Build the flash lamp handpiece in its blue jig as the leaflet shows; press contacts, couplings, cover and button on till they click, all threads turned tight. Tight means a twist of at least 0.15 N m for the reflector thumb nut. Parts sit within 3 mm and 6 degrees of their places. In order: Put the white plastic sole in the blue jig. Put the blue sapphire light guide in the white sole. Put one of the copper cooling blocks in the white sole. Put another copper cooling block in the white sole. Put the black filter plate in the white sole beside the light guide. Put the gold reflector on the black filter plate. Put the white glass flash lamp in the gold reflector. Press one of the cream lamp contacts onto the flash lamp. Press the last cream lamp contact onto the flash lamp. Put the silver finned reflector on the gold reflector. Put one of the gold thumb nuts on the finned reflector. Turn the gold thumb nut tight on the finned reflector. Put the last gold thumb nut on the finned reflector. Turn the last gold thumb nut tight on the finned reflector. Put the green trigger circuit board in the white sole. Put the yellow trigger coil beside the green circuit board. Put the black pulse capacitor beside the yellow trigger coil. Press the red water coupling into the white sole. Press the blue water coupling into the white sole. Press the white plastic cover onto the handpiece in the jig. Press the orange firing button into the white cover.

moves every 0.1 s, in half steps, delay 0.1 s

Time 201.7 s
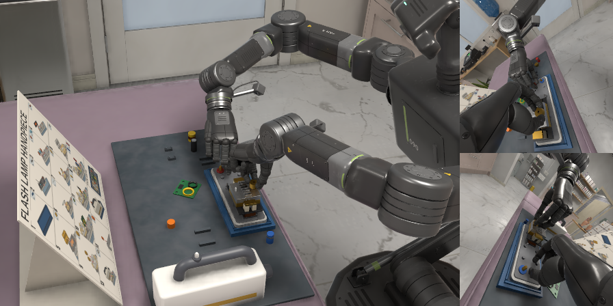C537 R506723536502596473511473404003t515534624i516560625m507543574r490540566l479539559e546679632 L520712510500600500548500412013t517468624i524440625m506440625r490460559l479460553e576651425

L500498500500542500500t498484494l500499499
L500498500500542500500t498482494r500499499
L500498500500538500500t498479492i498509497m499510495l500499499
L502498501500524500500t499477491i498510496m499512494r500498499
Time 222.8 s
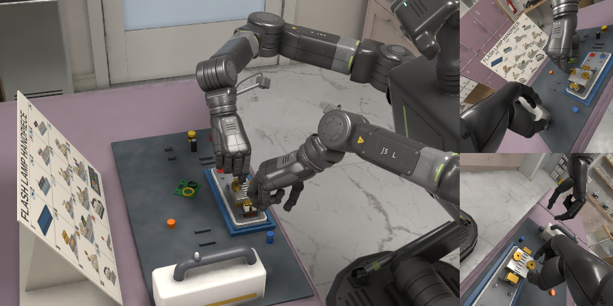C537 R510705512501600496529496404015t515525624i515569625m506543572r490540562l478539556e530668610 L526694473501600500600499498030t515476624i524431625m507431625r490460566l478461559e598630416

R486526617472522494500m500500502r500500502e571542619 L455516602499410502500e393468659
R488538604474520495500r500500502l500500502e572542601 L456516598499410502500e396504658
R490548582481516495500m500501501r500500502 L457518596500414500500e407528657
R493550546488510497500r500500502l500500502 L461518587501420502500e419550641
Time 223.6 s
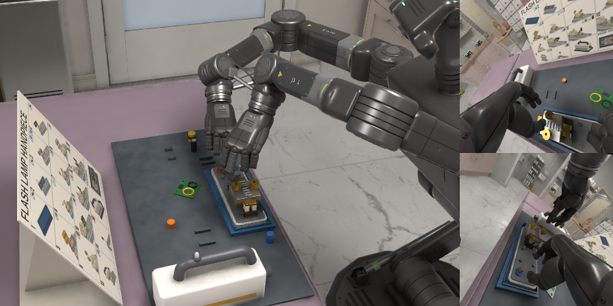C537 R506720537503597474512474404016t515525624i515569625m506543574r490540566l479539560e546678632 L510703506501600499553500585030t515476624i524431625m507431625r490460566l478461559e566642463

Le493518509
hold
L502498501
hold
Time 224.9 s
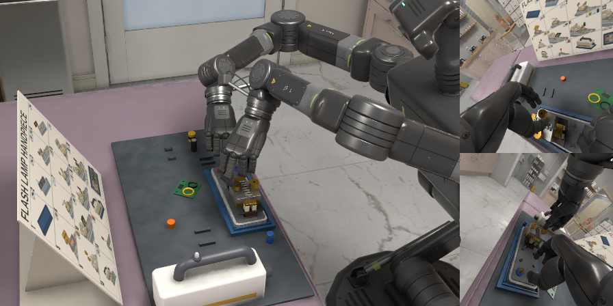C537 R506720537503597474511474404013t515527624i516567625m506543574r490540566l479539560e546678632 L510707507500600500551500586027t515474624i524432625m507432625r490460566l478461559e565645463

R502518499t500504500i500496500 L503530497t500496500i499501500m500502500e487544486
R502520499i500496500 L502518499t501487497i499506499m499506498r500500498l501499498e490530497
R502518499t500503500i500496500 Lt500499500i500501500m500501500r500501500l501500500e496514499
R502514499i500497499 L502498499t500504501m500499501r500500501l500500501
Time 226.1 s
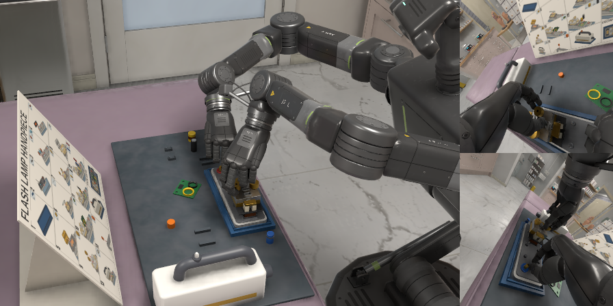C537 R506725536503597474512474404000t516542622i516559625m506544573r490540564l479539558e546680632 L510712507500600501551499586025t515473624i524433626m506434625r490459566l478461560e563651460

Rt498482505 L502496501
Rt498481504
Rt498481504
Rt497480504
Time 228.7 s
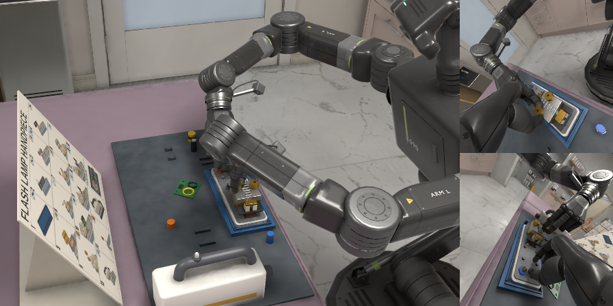C537 R506723536503597474511474404004t515533624i516561625m506544574r490540566l479539560e546680632 L510712506500600500464500407011t515466624i525440626m506440624r490458556l478459551e562675445

Rt496479502 L502498501498582501500t505474489m500511495r500498499l500499499
L502496501498542501500
Rt496480503 L502498499
L503498497
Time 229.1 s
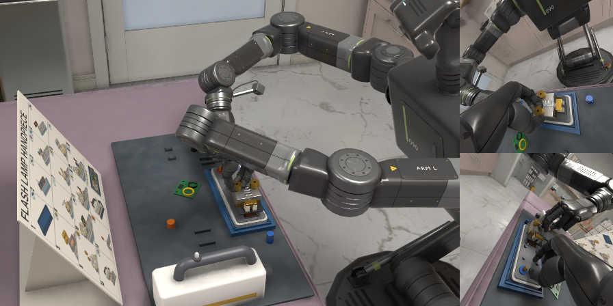C537 R506724536503596474511474404004t515533624i516561625m506544574r490540566l479539560e546680632 L510712506500600500433500426011t516467624i525440626m506441624r490457556l478458551e559670459

hold
Rt497481502 L502498499500500500500
hold
hold
Rt497481503
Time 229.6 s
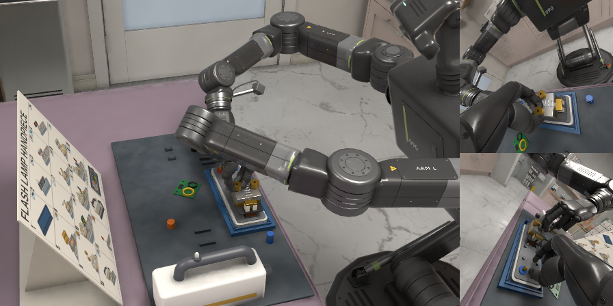C537 R506724536503597474511474404004t515533624i516561625m506544574r490540566l479539560e546680632 L510712506500600501432501426011t516467624i525440626m506441624r490457556l478458550e559671460

Rt497482503 L502498501498498501500t503478492i497512496m499508497
L502498499496486501500t501491498i499505499m500503499
L503498497496468501500t500501500i500499500m500499500e507496454
L503498497498436501500i500499500
Rt497482502 L501498496498406501500t501501500i500498500m500498500e531496382
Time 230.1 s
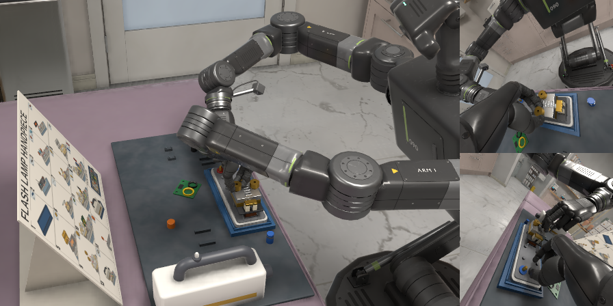C537 R506723536503596474511474404003t515534624i516561625m506544574r490540566l479539560e546680632 L510712507500600499444499417015t515469624i525439626m506440625r490457556l478458550e561670451

L501498496500388500500t501501500i500498500m500498500
L501496496502384501500t501504500i500494500m500495500r500501501l500500501e546472394
L502496499502390501500i499495500m500495500r500502504l500502504
Rt497483503 L502496499501398502500i499497499m500495500l501503504
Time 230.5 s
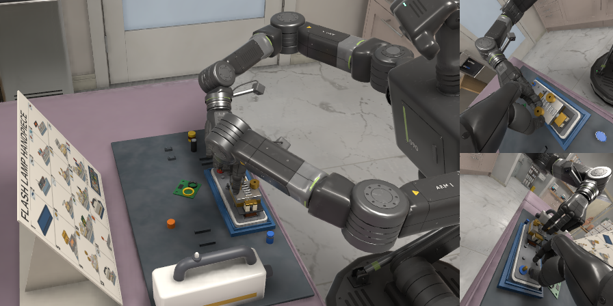C537 R506724536503597474511474404004t515533624i516561625m506544574r490540566l479539560e546679632 L510712506501600499514499401022t515471624i525434626m506436625r490457556l478458551e569665430

L502500499501406502500t500501500m500499501r500502506l500501504e531428469
L501498498501412502500r500501504l501500502
L500496500502416501500r500500504l500500502
L502498501500416500500r500499503
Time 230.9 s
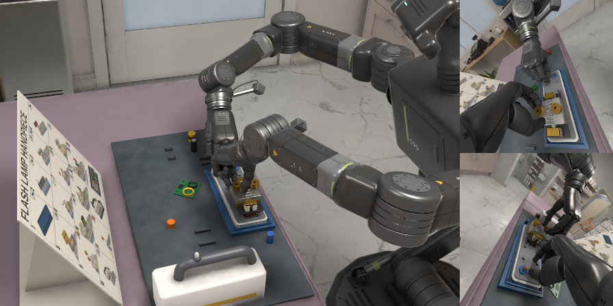C537 R506723536503597474511474404003t515534624i516561625m506544574r490540566l479539560e546679632 L510712506501600499571499429025t515473624i524433625m506433626r490460562l478460556e574650428

L502498501500414500500r500500502l500500502e501450535
L502498501500412500500r500500502e488476542
Rt498483502 L502498501500404500500l501500502
L501498502500392500500r500501501
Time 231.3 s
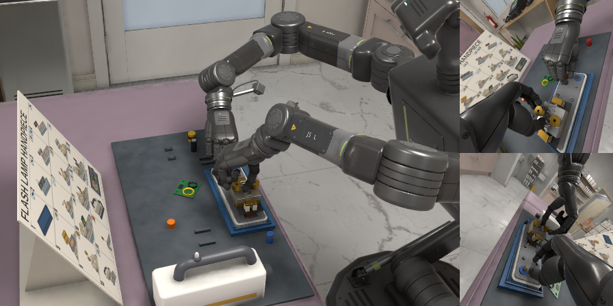C537 R506723536503597474511474404003t515534624i516561625m506544574r490540566l479539560e546680632 L511712506501600500598499480025t515473624i524433625m506434626r490459565l478460558e573643436

L501498502500384500500
L499498502500384500500l500500501e465510594
L502498501500384500500e457556581
L504500501498388499500e454592570
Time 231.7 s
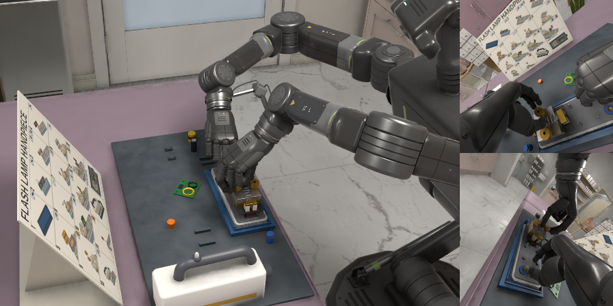C537 R506724536503597474511474404003t515534624i516561625m506544574r490540566l479539560e546680632 L510711506500600501584500555025t515473624i524433625m506434626r490460566l479461559e566644453

L504500499499422498500e465580551
L504502499499464498500
hold
Rt497483503
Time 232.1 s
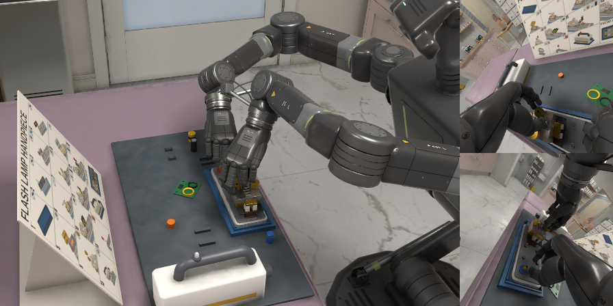C537 R506724536503597474511474404003t515534624i516561625m506544574r490540566l479539560e546680632 L510712507500600501552500586025t515473624i524433625m506434626r490460566l479461559e562654459

hold
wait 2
L502502501
hold
L500500500
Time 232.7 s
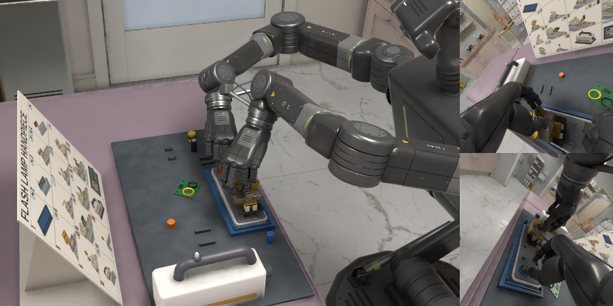C537 R506723536503597474511474404003t515534624i516561625m506544574r490540566l479539560e546680632 L511712507500600500551500586025t515473624i524433625m506434626r490460566l479461559e562655460

hold
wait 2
L502498499500504500500t500495500i500504501m500506500
L502498499500514500500
Rt497483502 L502498499500534500500t500495500i500505500m500506500e503508468
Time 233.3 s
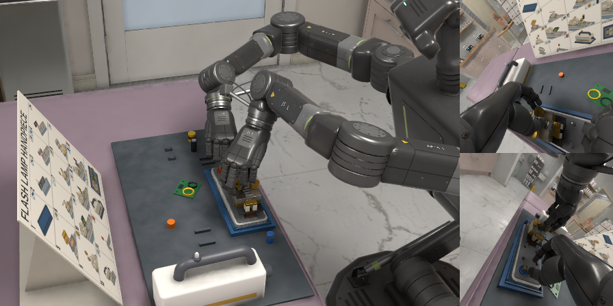C537 R506723536503597474511474404003t515534624i516561625m506544574r490540566l479539560e546680632 L510712507500600500553500585021t515471624i524435626m506436626r490460566l479461559e562654459

L501498498501562498500t499496500i500507500m500501500
L501500498501588498500t499500500i500507499
L501500498502608501500t500496498i499503499m500504498
L501500498502616501500t501485495i498505497m500509496r500499498l500500498
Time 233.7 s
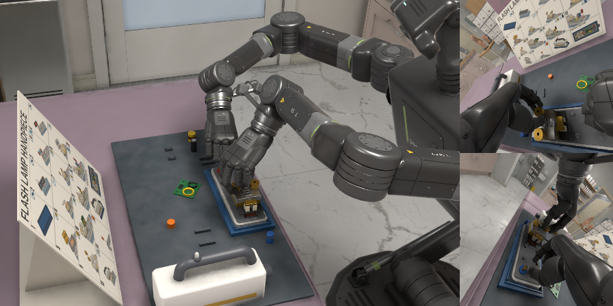C537 R506723536503597474511474404003t515534624i516561625m506544574r490540566l479539560e546680632 L510712506501600500581499559016t515469625i525439626m506438626r490460566l479461559e564655449

L502500499502622501500t502475491i497509496m500513494r500500497
L501498498502616501500t502472489i498513495m499514494r500500497l501500497e533530418
L501498498502608501500r500500497
L501498498502600501500i498513495r500500497l501499498
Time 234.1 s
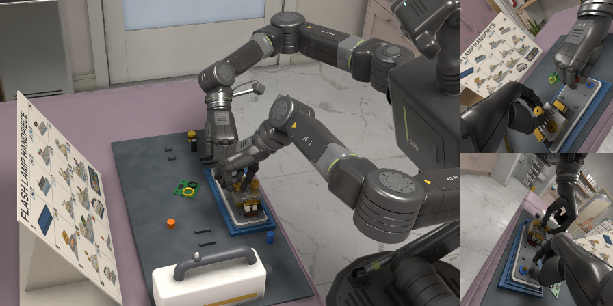C537 R506723536503597474511474404003t515534624i516561625m506544574r490540566l479539560e546679632 L510712506501600500596499474012t516467624i524440625m506440625r490460563l479461557e571662428

L498498499502596501500r500500497l501499498
Rt498484502 L498498499502594501500r500500497l500500498
L498498499502594501500l500500498
L500498500500596500500r500499497l500500498
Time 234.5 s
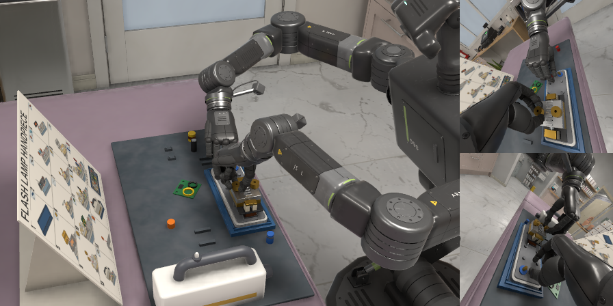C537 R506724536503597474511474404003t515534624i516561625m506544574r490540566l479539560e546679632 L510712506501600499566499425011t516466624i524440625m505441625r490460560l479460554e572668425

L500498500500600500500
L500498500501608498500l500499498
Rt498485503 L500498500501616498500
L501498502501616498500i497514495r499499499e457480623
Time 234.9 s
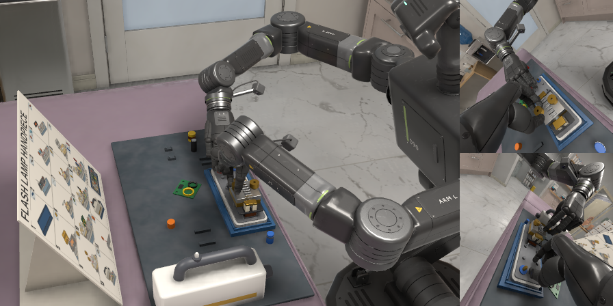C537 R506724536503597474511474404003t515534623i516561625m506544574r490540566l479539560e546679632 L510712506500600499494499400011t516466624i525439625m505441625r491459557l479459552e564677440

L503498503500610500500e463452633
L502496501498582499500
L502496501498542499500t500475490r500499499l500499499
hold
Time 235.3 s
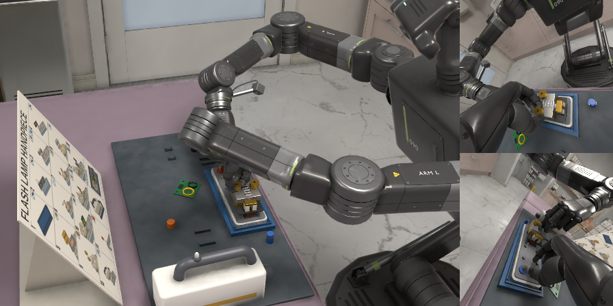C537 R506724536503597474511474404002t515535624i516561625m506544574r490540566l479539560e546680632 L510712506500600500434500425011t517466624i524439625m505442625r490458557l478459551e559671460

hold
Lt499479492i497512496m501509496r500499500
Lt499483494i498510497m501508497
hold
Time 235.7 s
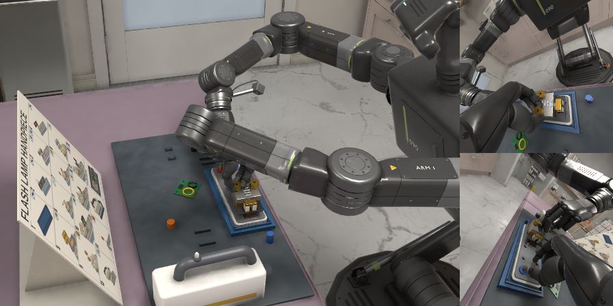C537 R506724536503597474511474404003t515534624i516561625m506544574r490540566l479539560e546680632 L510712506500600499433500426012t516466624i524439625m505441625r490457556l478458551e559670460

L504496499m500508496e500492500
hold
hold
Lt500481493
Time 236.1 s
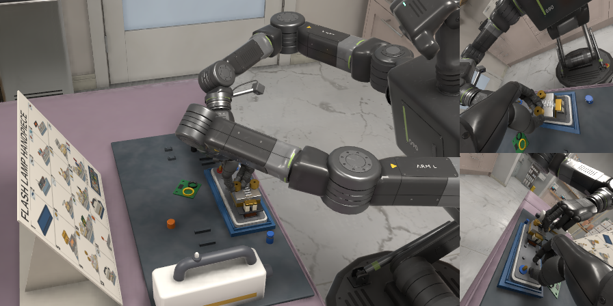C537 R506724536503597474511474404003t515534624i516561625m506544574r490540566l479539560e546680632 L510712506500600499433499426012t515467624i525440625m506441625r490457556l478458551e559669460

Rt497484503 L502494499500492500500t500491497i499504498m500504498
L502494499500476500500t500501500i500499500m500500501
L502496499500446500500m500499500
L502496499500414500500t501501500i500498500m500499500e526502391
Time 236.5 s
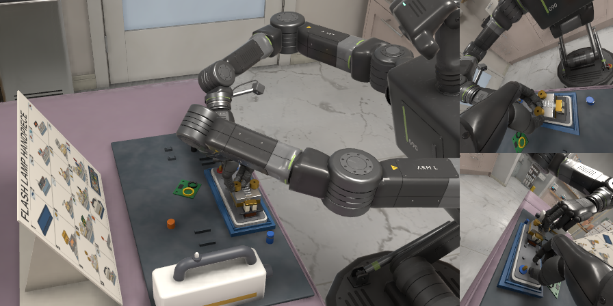C537 R506723536503597474511474404003t515535624i516561625m506544574r490540566l479539560e546680632 L510712506500600499438499421014t515468624i525439625m506440626r490457556l478458551e560670457

L501498496502392501500t501501500i500498500m500498499
L503498497501386502500t501503500i500497500m500497500e546476386
L502500499502390501500t501504500i499496500m500495499r500500503l500501501
L502498499502398501500t500503500m500495499r500501504l501502505e541432441
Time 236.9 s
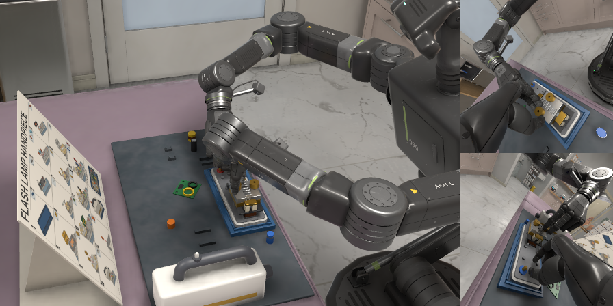C537 R506723536503597474511474404003t515534625i516561625m506544574r490540566l479539560e546679632 L510712506500600498509498400020t515471624i525436625m506436626r490457556l478458551e569666431

Rt498484502 L502500499502404501500m500497500r500504505l500502504
L502498499501410502500r500502505l501502506
L502500501502418501500m500501500r500500504e521412514
Rt498483502 L502498501500420500500r500499503l501501504
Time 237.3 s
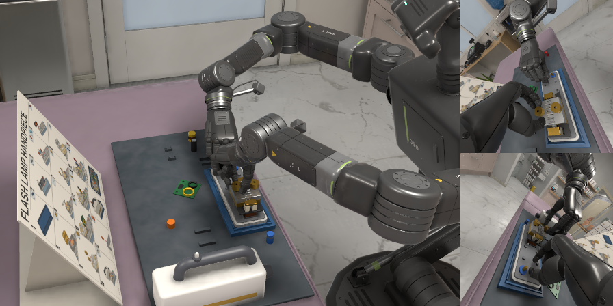C537 R506723536503597474511474404003t515534624i516561625m506544574r490540566l479539560e546680632 L510712506500600499567499426026t515473624i524433625m506432626r490460562l478461556e575649428

L502498499500418500500r500500502e505436541
L502496501500416500500r500500502e492482529
L502498501502410501500r500501501e480504534
L500500500500398500500r500500501
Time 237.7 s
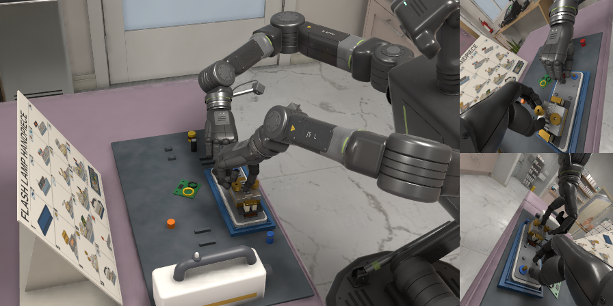C537 R506723536503597474512474404003t515534624i516561625m506544574r490540566l479539560e546680632 L511711506501600500596499473025t515473624i524433625m506433625r490459565l479461559e574642435

L499498502500388500500
L501498502500384500500
Re500504500 L501498502500382500500e460532591
L501498502498384499500e452580576
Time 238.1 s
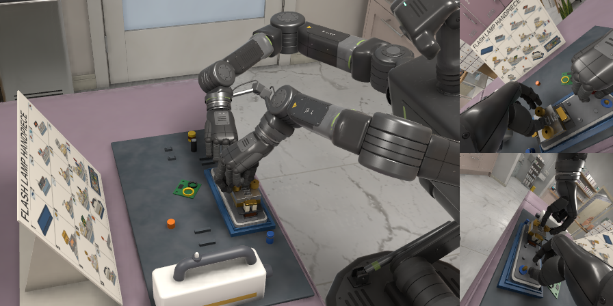C537 R506723536503597474511474404003t515534624i516561625m506544574r490540566l479539560e546680632 L510712506500600501593500538025t515473624i524433625m506433625r490459566l479461559e570640448

Rt498483502 L504502501499402498500e456592560
L504502499499444498500
hold
hold
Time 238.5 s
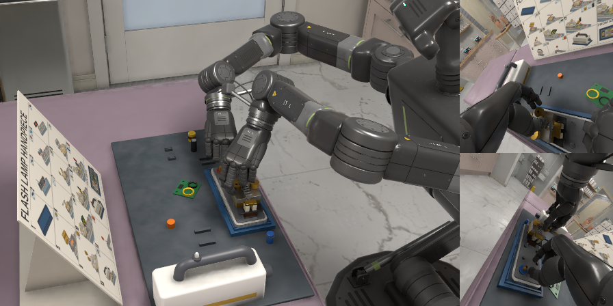C537 R506724536503597474511474404003t516534624i516561625m506544574r490540566l479539560e546680632 L510712507499600500552500586025t515473624i524433625m506433625r490459566l479461559e562653460

L504500499
Rt497484502
L502500499501502498500t500498500i500502500m500502500
L501498498501510498500t500495500i500505500m500505500e496516491
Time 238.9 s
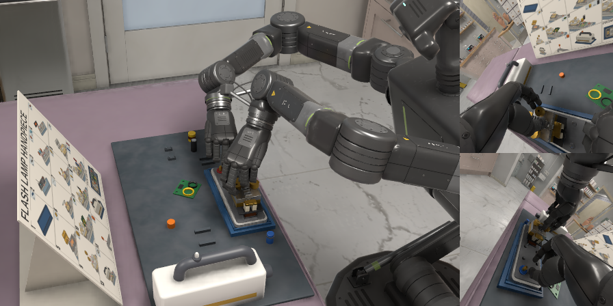C537 R506724536503597474511474404004t515534623i516561625m506544574r490540566l479539560e546680632 L511712506500600500551500586025t515473624i524433625m506433625r490459566l479461559e562653460

Rt498485503 L501498498500522500500i500505500e496526476
L501500498502548501500t500496500i500505500m500505500
L502500499502574501500t500496500i499500500m500505500
L502498499500600500500t500501500m500502500e522498413
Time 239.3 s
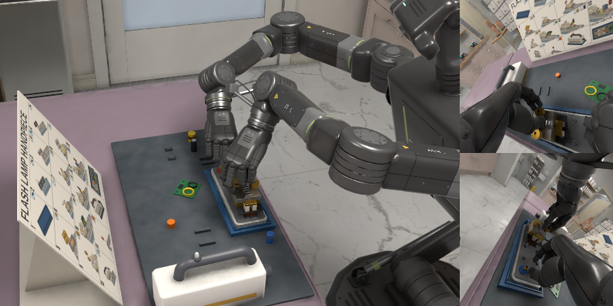C537 R506724536503597474511474404003t515534623i516561625m506544574r490540566l479539560e546679632 L510712506500600501570499572016t516469625i524438626m506439625r490459566l479461559e563656451

L502498499500614500500t500491497i499505498m500503498r500500499
L501498498500618500500t501481493i499512496m500507496r500500497l500499498e534514401
L501500498502618501500t501478492i499513496m500509495l501500497
L500498500502612501500r500500497l501500497
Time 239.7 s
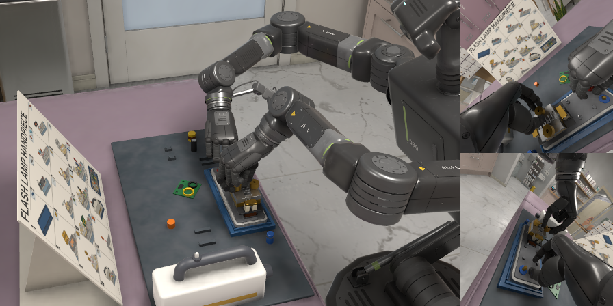C537 R506724536503597474511474404004t515534624i516561625m506544574r490540566l479539560e546679632 L511712506501600500599499513014t516468624i524438625m506440625r490459565l479461559e568657437

Rt498486503 L501498498502604501500t502477491i498513495m500510495r500500497l501500497e523534448
L500498500502598501500t503475490i497514495m500511495r500500497
L500496500500596500500r500500497l500500498
L500498500500594500500r500500497l500500498
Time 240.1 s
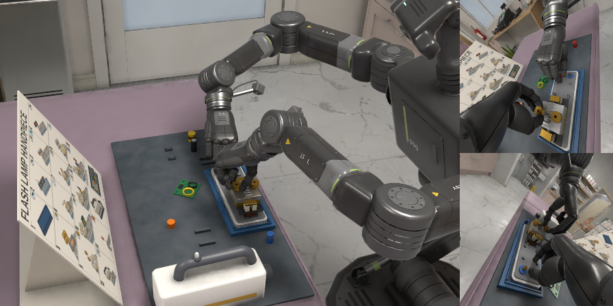C537 R506723536503597474511474404003t515534624i516561625m506544574r490540566l479539560e546679632 L510712506501600500578499437012t515467624i524439625m506440624r490460561l479461555e572666425

L500498500500596500500l500500498e484540520
L502498501502596501500
L502496501500602500500r499499498l500499499
L502498501500610500500
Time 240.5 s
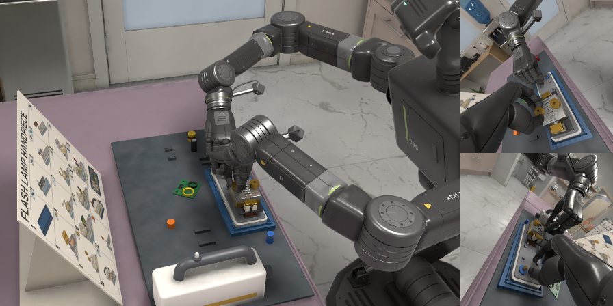C537 R506723536503597474511474404003t515534624i516561625m506544574r490540566l479539560e546679632 L510712506501600499523499403012t515466624i524439625m506440625r491460558l479461553e568674432

Rt497485502 L502498501500616500500e457502610
L502498501502614501500m499512494r500499499l500499499e461476624
L502498501500602500500e472462631
L502496501499566502500
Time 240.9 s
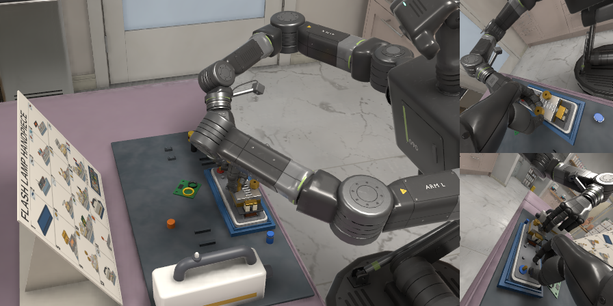C537 R506724536503597474511474404003t515535624i516561625m506544574r490540566l479539560e546679632 L510712506500600500449500414012t515466624i524439625m506440625r490459557l478459552e560671454

Lt504475490r500498499l500499499
hold
Rt497484503
hold
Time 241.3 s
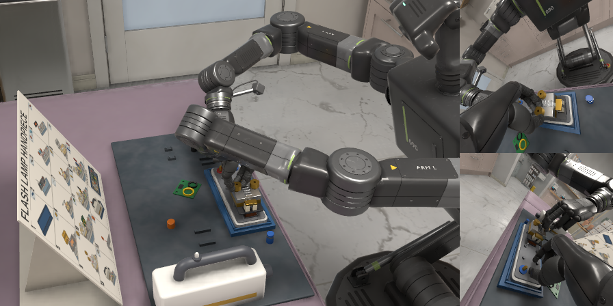C537 R506724536503597474511474404003t515534624i516561625m506544574r490540566l479539560e546679632 L510712506500600500433500426012t515467624i524439625m506440624r490457556l478458551e559670459

L502496499498492499500t502487496i499507498m500506498
L502496499500478500500t500499500i500501500m500501500
L503498497500450500500t500501500i500499500m500499500
L503498497500418500500t500501500i500498500m500498500e526504391
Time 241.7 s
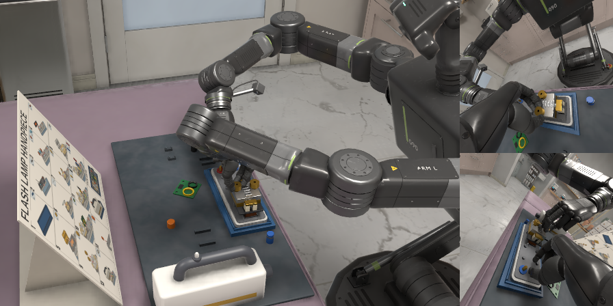C537 R506723536503597474511474404003t515534624i516561625m506544574r490540566l479539560e546679632 L510712507500600499440499420014t515468624i525438625m506440625r490457556l478458550e560671453

Rt497484502 L501498496500394500500t501501500i500497500m500497500
L501498496500384500500t501502500i500497500m500497500e544480386
L503498497502388501500t501503500i500497500m500497500
Rt497484502 L502498499501396502500e540438437
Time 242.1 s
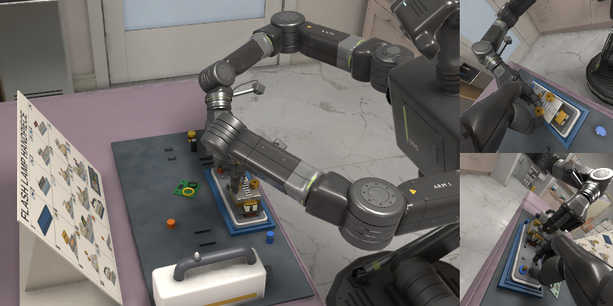C537 R506723536503597474511474404003t515534624i516561625m506544574r490540566l479539560e546679632 L510712506501600498508498400020t515470624i525435625m506436625r490457556l478458550e568667431

L502498501501406502500i500499500r500501501l500500501
L502498499501412502500t500501500i499500500m500499500r500502503l500500503e528412489
L502500499502416501500r500504505l500501503
Rt497484502 L501498498502418501500r500502506l501502505
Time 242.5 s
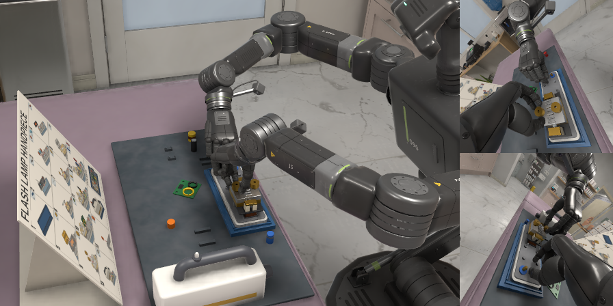C537 R506723536503597474511474404003t515534624i516561625m506544574r490540566l479539560e546679632 L510712506500600499560499420023t515472624i524434625m506435625r490458557l478458551e573655427

L502500501500418500500m501499500l501501503e502444536
L502498501500418500500r500501503l501502504e491482533
L502498501500412500500r500500502e480504536
L500498500500400500500r500500502l500501503
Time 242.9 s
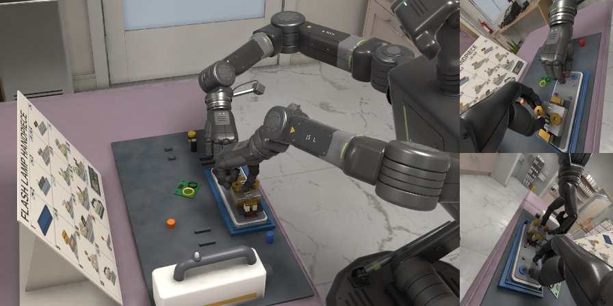C537 R506724536503597474511474404003t515534624i516561625m506544574r490540566l479539560e546679632 L511712506501600500596499472024t515473624i524434625m507434625r490460563l479461557e573644434

L501498502500390500500r500500502l500500502
L501498502500384500500r500500502
L501498502500384500500e462526593
L502498501500384500500e452576582
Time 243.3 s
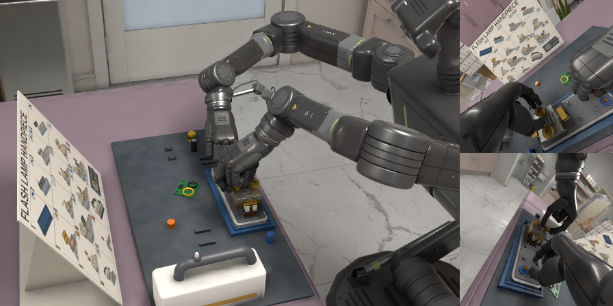C537 R506724536503597474512474404003t515534624i516561625m506544574r490540566l479539560e546679632 L510712506500600501590500544024t515473624i524434625m507434625r490460566l478461559e567644450

L504500501499398498500e457596567
Rt498484502 L504500499499440498500
hold
hold
